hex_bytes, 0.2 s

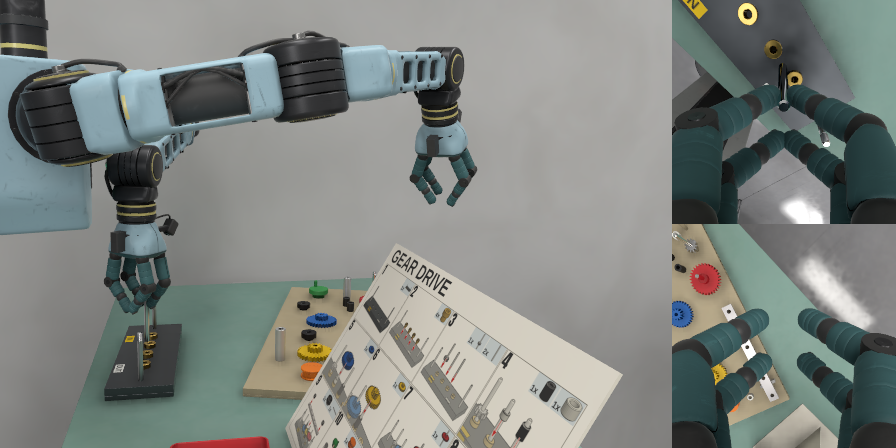R 195 114 995, 18 93 33, 88 0 -47, 19, tips 18 -18 131, 19 17 131, -19 18 131, -19 -17 131. L -309 295 880, -1 100 0, 91 1 -41, 3, tips 19 9 131, 19 -10 130, -19 -5 129, -19 6 129. Base. Camera 424, 1 17 98, 100 -3 0

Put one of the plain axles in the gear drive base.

800800800800800800D53800800800800800800800800800800800800800800800800800800FFF8008148068007DA80D8007E580E80081980E819790974
